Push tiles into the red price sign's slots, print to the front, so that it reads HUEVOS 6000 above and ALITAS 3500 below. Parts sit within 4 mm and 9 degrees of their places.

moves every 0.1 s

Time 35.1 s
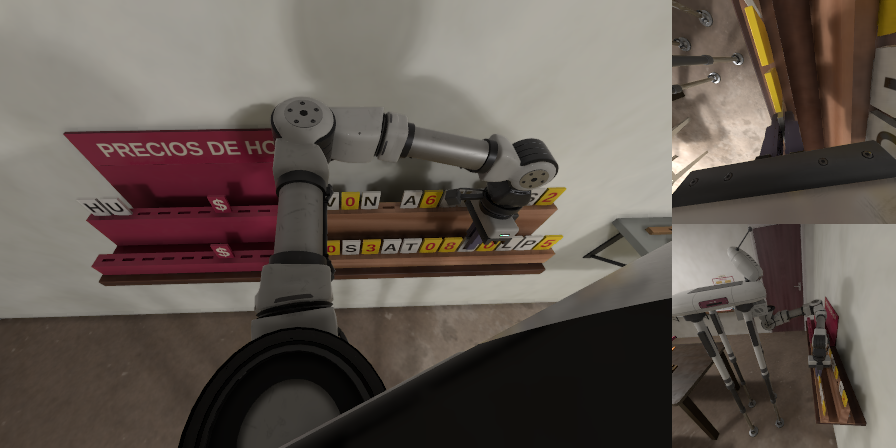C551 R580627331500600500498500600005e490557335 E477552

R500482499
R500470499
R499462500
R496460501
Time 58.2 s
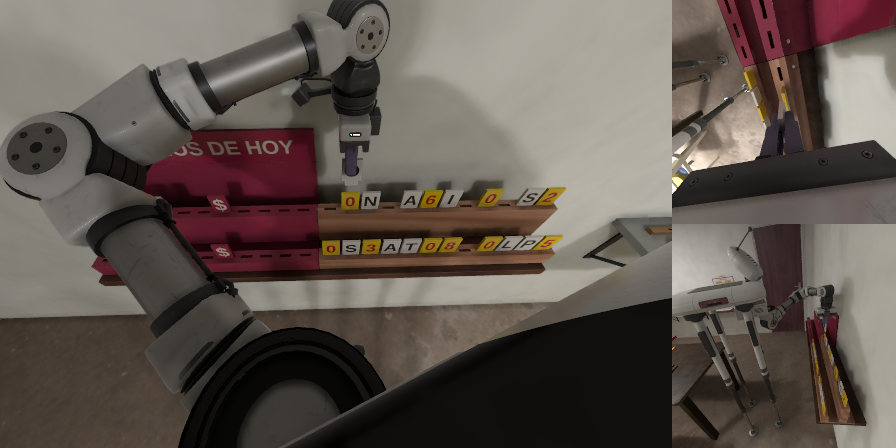C551 R507586349500600500498500600005e430547303 E477552

R444500499
R444500498500500500500e474499460
R444500498e477497459
R444500498e480503463
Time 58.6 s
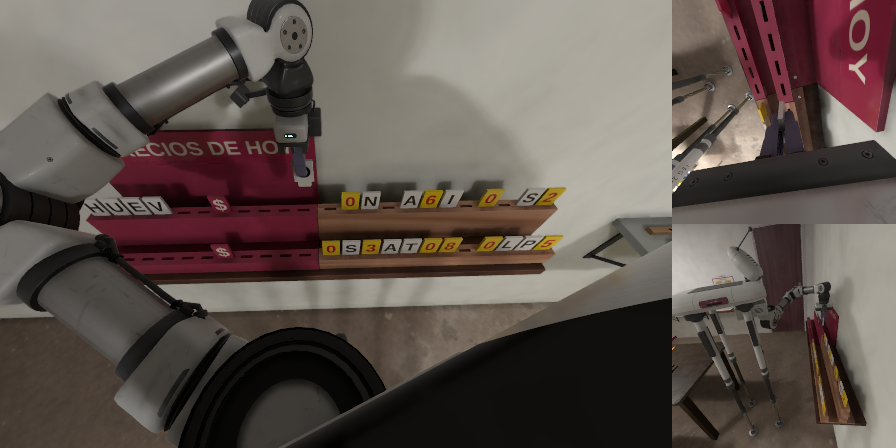C551 R482586348500600500498500600005e418549287 E477552

R444501499e484498463
R444500499e488493463
R444499498e490499469
R444500498e490507474
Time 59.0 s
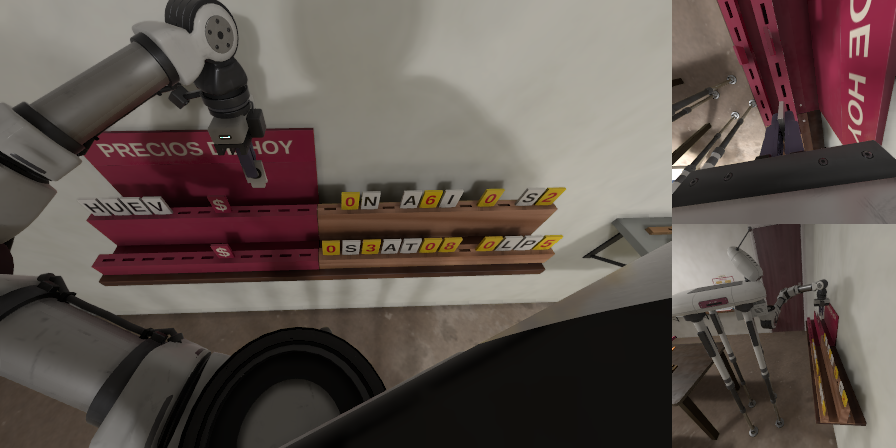C551 R458586348501600500498500600005e412549272 E477552

R444501498e492505476
R444500498e497493475
R444500498e498493478
R444502498e497501484
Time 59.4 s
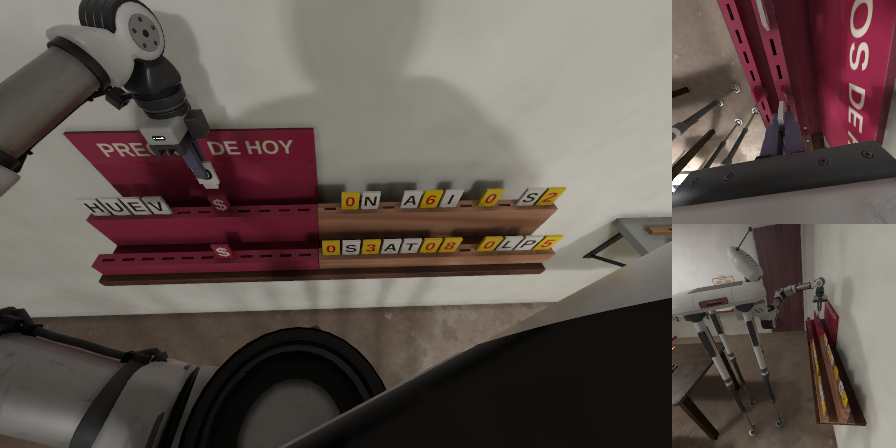C551 R433586347500600499498501600005e410549262 E477552

R448509499
R456519499
R469527499
R482533500
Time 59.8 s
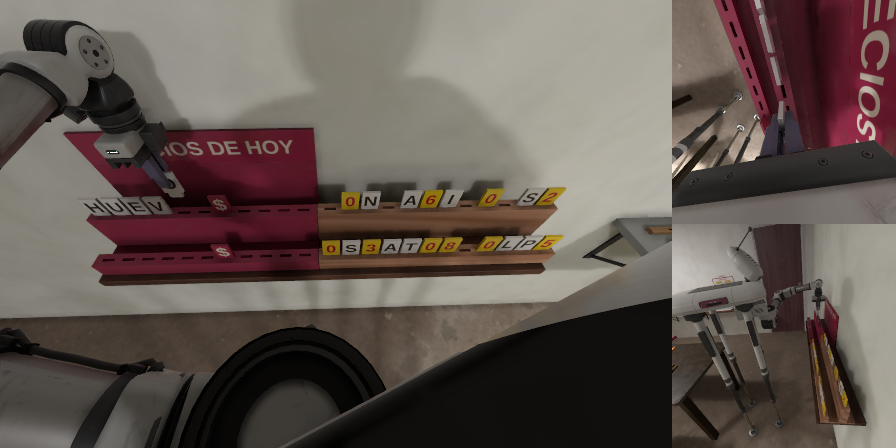C551 R414593347500600499498501600005e408554259 E477552

R492530501501500500500
R497523500
R500513500
hold
